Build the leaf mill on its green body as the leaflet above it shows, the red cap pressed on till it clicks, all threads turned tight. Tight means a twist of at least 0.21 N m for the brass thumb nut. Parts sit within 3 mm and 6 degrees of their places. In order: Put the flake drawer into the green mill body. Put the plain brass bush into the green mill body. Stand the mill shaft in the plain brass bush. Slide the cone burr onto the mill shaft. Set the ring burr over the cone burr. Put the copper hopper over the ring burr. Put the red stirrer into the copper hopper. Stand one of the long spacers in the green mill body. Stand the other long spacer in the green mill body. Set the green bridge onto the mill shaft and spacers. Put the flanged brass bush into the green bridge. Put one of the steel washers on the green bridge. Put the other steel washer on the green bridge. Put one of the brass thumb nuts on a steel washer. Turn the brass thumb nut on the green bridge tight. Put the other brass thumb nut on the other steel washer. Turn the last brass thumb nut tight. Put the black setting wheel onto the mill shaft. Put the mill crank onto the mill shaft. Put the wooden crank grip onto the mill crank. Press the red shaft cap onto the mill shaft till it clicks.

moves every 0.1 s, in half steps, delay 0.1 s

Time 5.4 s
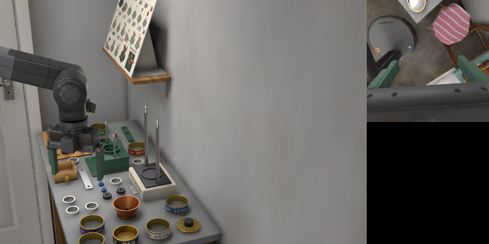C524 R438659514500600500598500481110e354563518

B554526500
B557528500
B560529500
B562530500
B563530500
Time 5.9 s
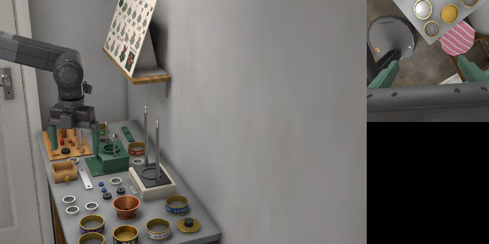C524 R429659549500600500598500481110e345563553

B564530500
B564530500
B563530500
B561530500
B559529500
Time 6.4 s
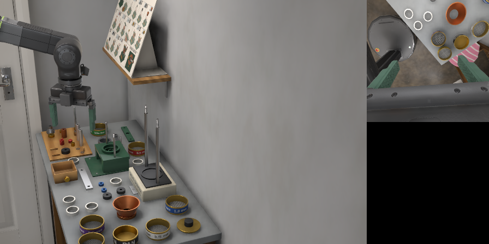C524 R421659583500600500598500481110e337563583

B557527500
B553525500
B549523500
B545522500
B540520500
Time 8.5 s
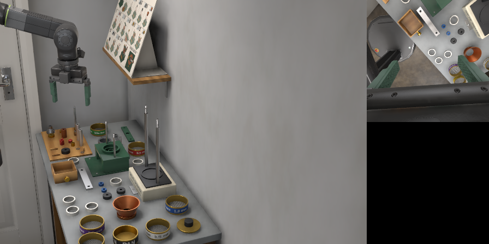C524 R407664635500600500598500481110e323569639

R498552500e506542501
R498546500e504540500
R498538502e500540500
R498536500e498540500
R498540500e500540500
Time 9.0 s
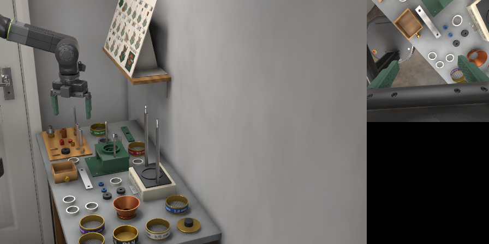C524 R407677635500600500598500481110e323580639

R498538500e500540500
R498538502e500540500
R498536502e500540500
R498540500e500540500
R498538500e500540500
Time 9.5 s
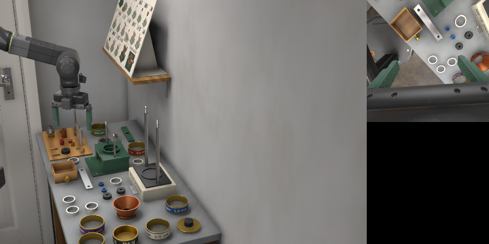C524 R407688635500600500598500481110e323591639

R498538500e500540500
R498540500e500540500
R498540500e502540500
R498536500e500540500
R498536500e500540500
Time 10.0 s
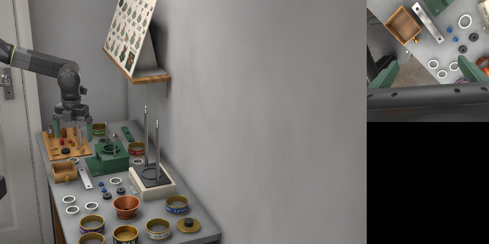C524 R407699635500600500598500481110e323602639

R498540500e500540500
R498538502e500540500
R498538502e500540500
R498538500e500540500
R498534500e500540500
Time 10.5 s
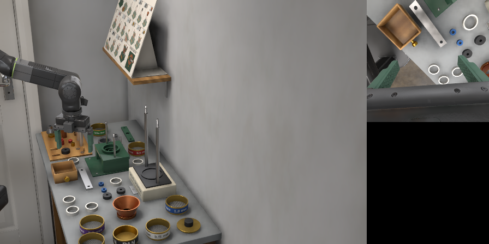C524 R407710635500600500598500481110e323613639

R498526500e496538498
R498516500e496526500
R498506500
hold
hold
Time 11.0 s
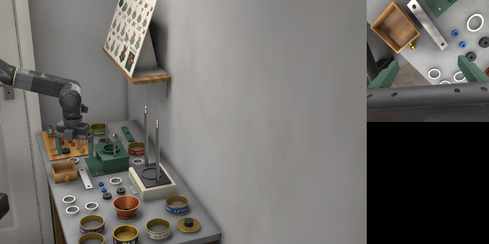C524 R407715635500600500598500481110e322619639

hold
hold
R495502509500492500460
R490502521500484500460
R482500538500470500460
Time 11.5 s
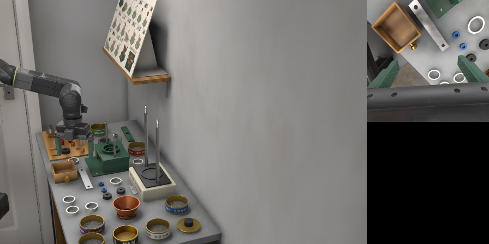C524 R406716637500600500599500487110e322619639

R475500553500456500500
R472502559500450500465
R472504557500452500500
R478500542500464498500
R487500526500478500500
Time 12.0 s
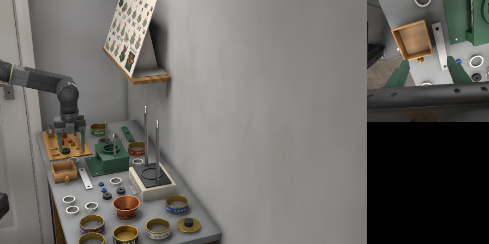C524 R400716651500600499596500528064e317617642

R493500513502490500500
hold
R498498500500500500500
hold
R498500500
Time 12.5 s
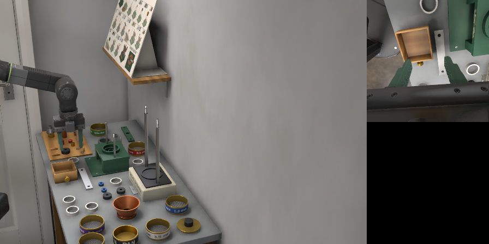C524 R399716653500600500595500532060e316617642

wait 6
R496498500
hold
hold
hold
R498508496500498500540
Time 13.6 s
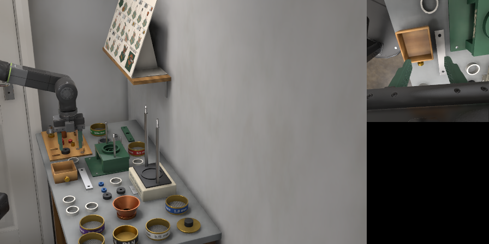C524 R399716653500600500595500532060e316617642

R493518489500496500540
R488534479500496500540
R483548472500496500540
R479554470500494500528
R481552472500494500500
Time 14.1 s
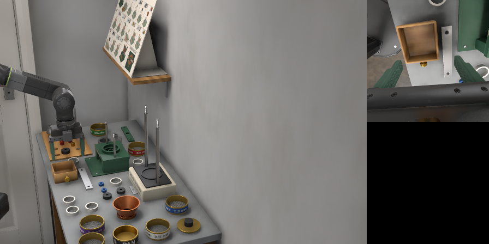C524 R396727647500600500593500536100e318618641

R486540481
R493526493500498498500
R498512498
R498502500500500500500
hold
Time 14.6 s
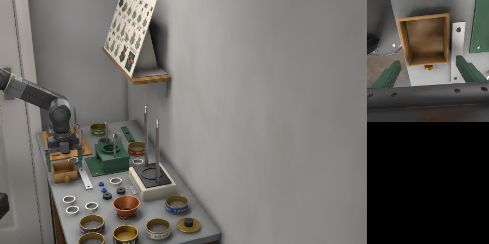C524 R394733644500600500593500538103e320618642

hold
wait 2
R498510500
R498522498500498500500
R498532498
R498536500
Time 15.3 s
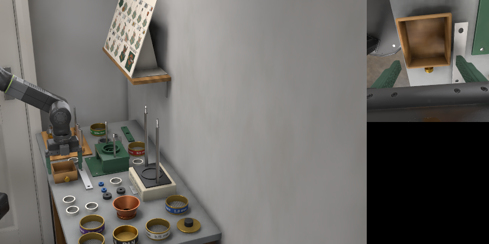C524 R394738644500600500592500539103e323619642

R498530500
R498518500
R498508500
hold
hold
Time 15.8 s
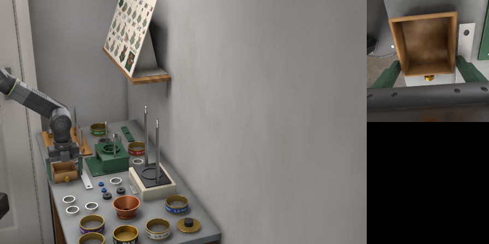C524 R394742644500600500592500539103e327620643

hold
R498498500500500500460
R498498500500500500460
R498498500500500500460
hold
R500500502500500500460
R500500502500500498490
R498500500500500498490
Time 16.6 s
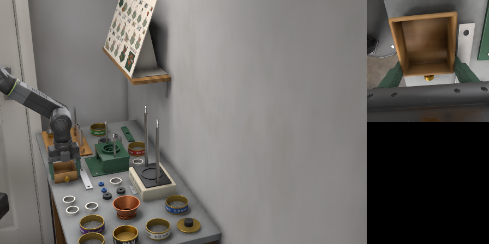C524 R394742644500600500592500539087e327620643

R498500500500500500490
hold
hold
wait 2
R498488500
R498478502500506498500
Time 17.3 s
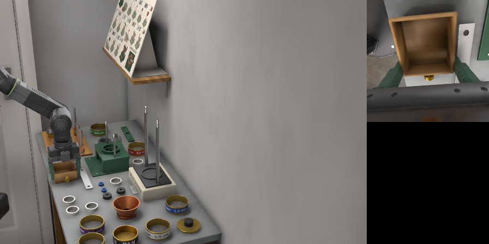C524 R394742644500600500592500539087e327620643

R501474512500526500500
R506478523500548500500
R507482529500562500500
R508480533500570500500
R508480533500572500500
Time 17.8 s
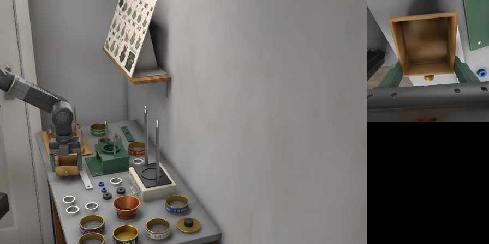C524 R395736649500600500600500500087e323619644

R508482533500572500500
R508482533502574500500
R508482535502574500500
R508486533500574500500
R508496533500572500500
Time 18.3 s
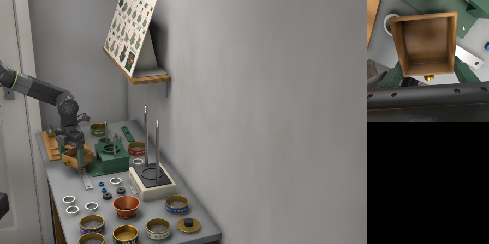C524 R398732657500600500580500441087e323619646

R507514529502564500500
R504530524502552500500
R503532514500532500500
R500524504
R498512500
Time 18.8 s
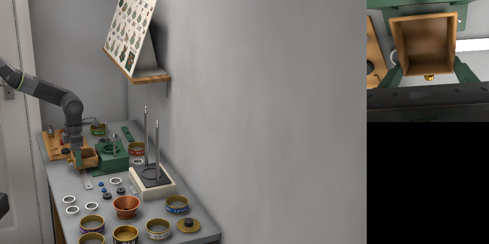C524 R400737664499600500538500408087e329622650

hold
R498498500
hold
hold
R500498500498500502500
R502498502497500506500
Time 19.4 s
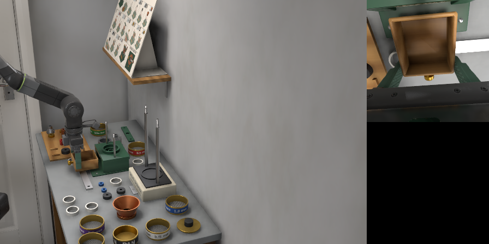C524 R400738664499600500539500408087e330622651

R504498504495500511500
R506498503495500513500
R509498505495500511500
R513500505
R513500505
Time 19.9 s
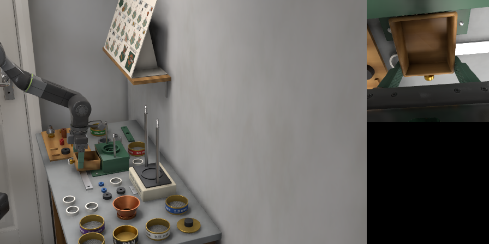C524 R402738665490599495539500408087e336625653

R511500505
hold
hold
hold
R508500503502500496500
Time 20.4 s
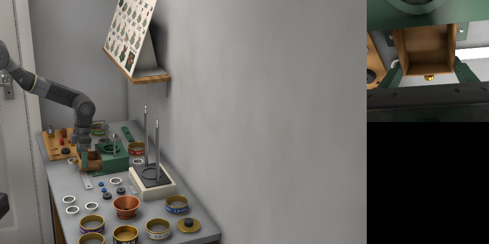C524 R404739666490599495539500408087e337625654

R519502508503500494500
R525506511505500491500
R532508513505500487500
R538506516505500489500
R540502518503500492500
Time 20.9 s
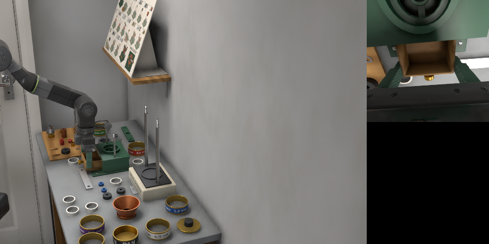C524 R411740669498600499539500408087e340627655

R534502515
R521500510
R511500505
hold
hold
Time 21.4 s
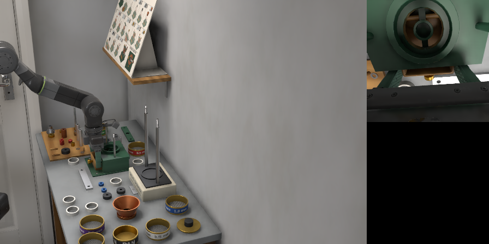C524 R418741672500600500539500408087e344629657

hold
R498500498500500500513
hold
hold
hold
R494498499
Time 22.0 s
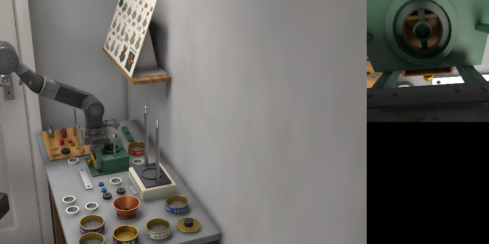C524 R418741672500600500539500408100e344629657

R487498495
R477500492
R467502487
R466506485
R477508490
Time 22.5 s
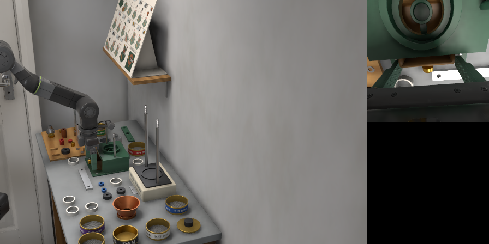C524 R412742669500600500539500408100e340627655

R487506495
R494502499
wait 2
R498500500500500500460
R498500500500500500460
R498498500500500500460
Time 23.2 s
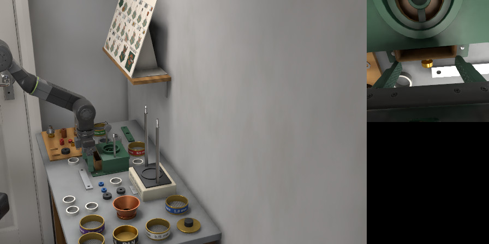C524 R410743669500600500539500408098e339627655

R500498498500500500460
R500498498500500500460
R498500500500500500460
R498498500500500500460
R498498500500500500462
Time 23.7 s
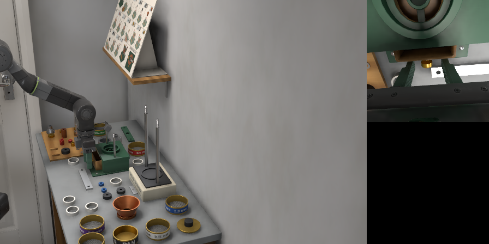C524 R410743669500600500539500408028e339627655

hold
hold
R504498502
R515500506
R523500510
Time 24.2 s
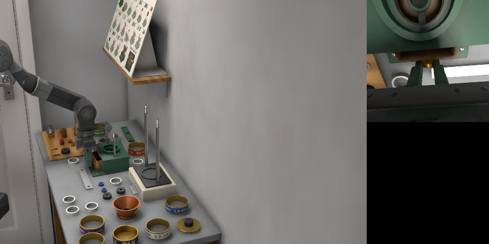C524 R412743669500600500539500408018e340627655

R525498511
R523498510
R517498506
R508498503
hold
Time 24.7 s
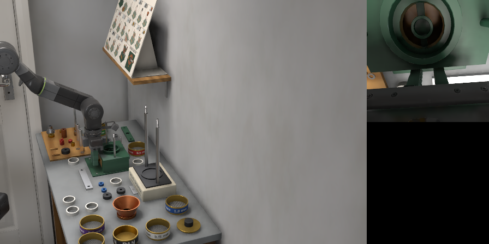C524 R417743672499600500538500408018e344629657

hold
R504498502500500498521
hold
hold
hold
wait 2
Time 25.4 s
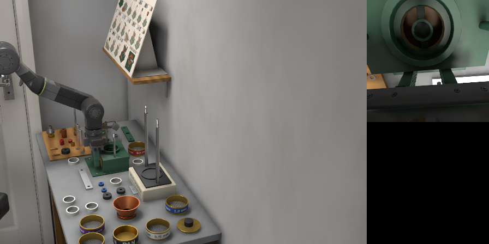C524 R418743672500600500538500408039e344630657

R496492498
R490480497
R486460501500502500500
R483436512500508500500
R471432533500518500500
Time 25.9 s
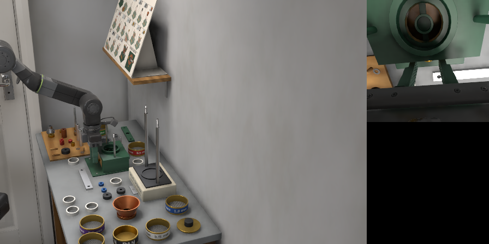C524 R416737672500600500537500407039e341628656

R454442557500532500500
R443454574500542500500
R440458579500544500500
R440458579502544500500
R440456579502544500500
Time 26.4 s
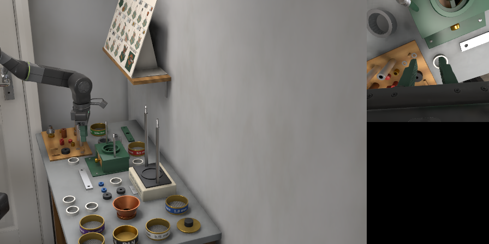C524 R401721692500600500499500400039e325622657

R440466579500544500500
R442482576500542502500
R450510564502536502500
R464542544502526500500
R478562524500514500500
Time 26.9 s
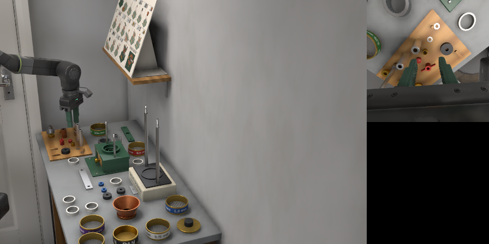C524 R387721710500600500465500406039e320621662

R491568511500506500500
R496558502
R498542500502500500500
R500524498
R500510498
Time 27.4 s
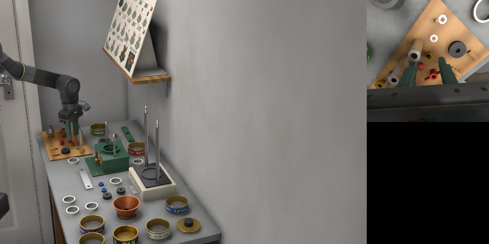C524 R386735712500600500462500408039e324624667

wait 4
R498498498
hold
R498498498
hold
hold
R498506498500500500491
R496516498
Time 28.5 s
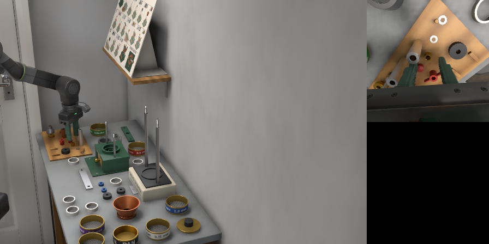C524 R386735712500600500462500408039e324624667

R496524500
R498528500
R498524500
R498516498
R498506498
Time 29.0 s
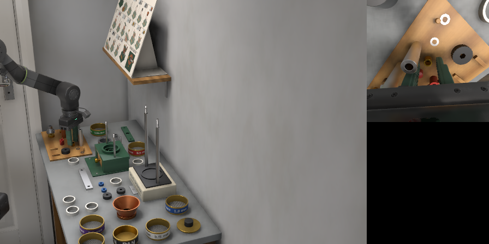C524 R386742712500600500462500408030e326626670

hold
hold
R498498500500500500470
hold
hold
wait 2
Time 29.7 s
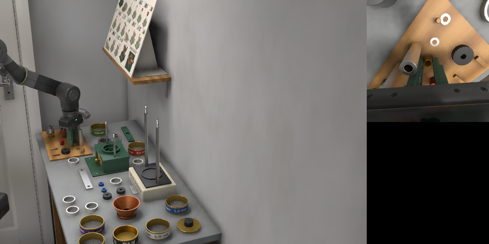C524 R386742712500600500462500408014e326626670

hold
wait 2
R500486498
R500468498
R498442498
R499422494
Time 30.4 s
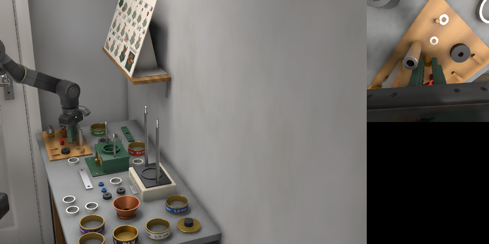C524 R386735712500600500462500408014e324624667

R504410479
R510414459
R521442431
R533474414
R551494414
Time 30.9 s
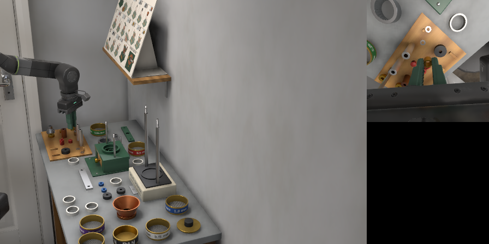C524 R391718698500600500462500407014e318620656

R569502426
R584506441
R592506454
R597504466
R600504471
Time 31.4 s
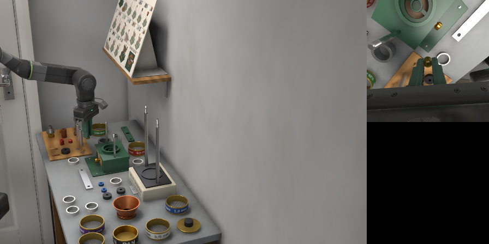C524 R414719683499600500462500407014e333624656

R594504474
R580504478
R549510487
R521516494
hold
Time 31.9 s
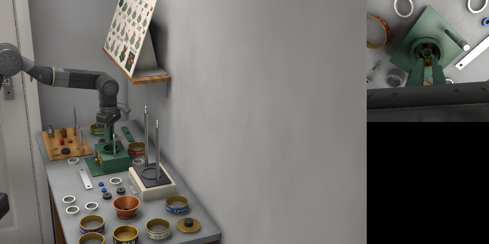C524 R432721678500600500462500407014e346631658

R500502500
R498500500
hold
hold
hold
R498508500
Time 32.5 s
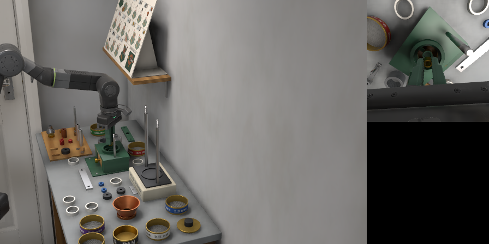C524 R432722678500600500462500407014e347632658

R496520500
R496526500
R498522500
R498516500
R498510500
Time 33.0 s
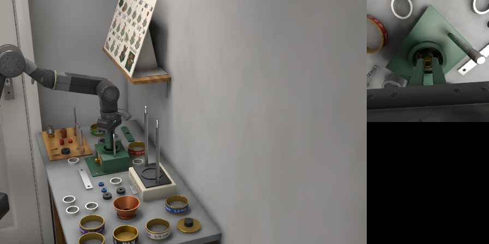C524 R432728678500600500462500408014e349633659

hold
R498504500
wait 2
R500500500
R500496500
R498500500
R498504500
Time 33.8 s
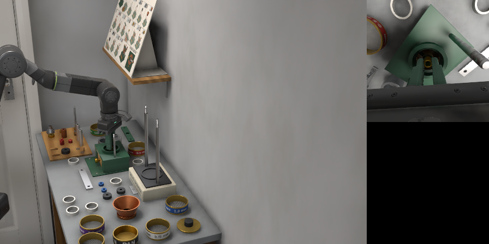C524 R432728678500600500462500407014e349633659

hold
hold
hold
R498500500
R498504500
R498506500
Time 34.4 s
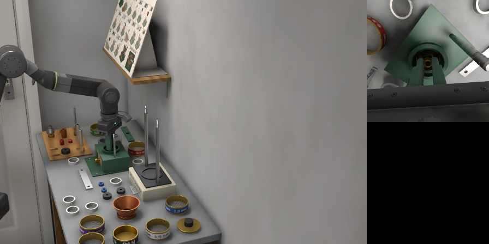C524 R432729678500600500462500408014e350633659

R498504500
hold
R498500498
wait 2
R498500500500500500510
hold
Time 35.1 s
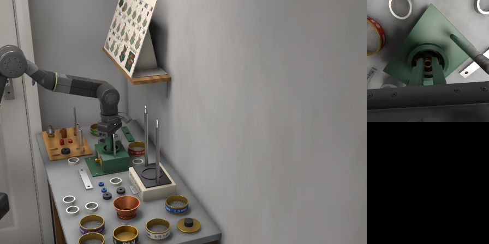C524 R432730678500600500462500407014e350633659

hold
hold
R498490498
R498478498
R500456500
